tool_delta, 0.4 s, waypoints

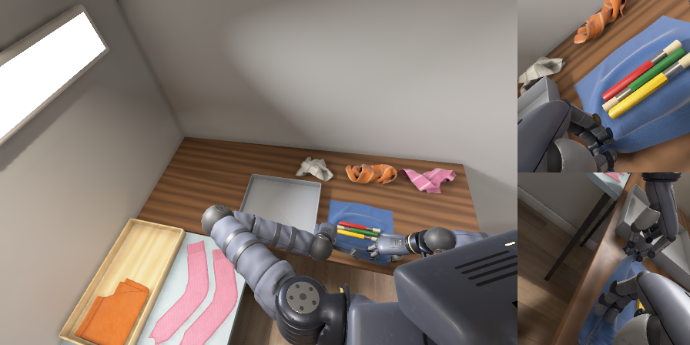R 309 943 313, -1 100 1, -95 -1 32, 33, tips 15 23 124, 24 71 126, 6 71 125, -10 40 66, -21 39 59. L 140 945 381, 5 100 0, -34 2 -94, 0, tips 19 -48 121, 25 -60 126, 7 -53 124, -10 -43 56, -22 -42 51. Base. Camera 972, -11 78 61, 99 14 0

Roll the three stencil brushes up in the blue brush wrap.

R499501512500500500499t500500500i500499500m500500500r500500499l500500500 L500500500500500500500t500479489i496517493m498511494r500500500l501501501 B500500500
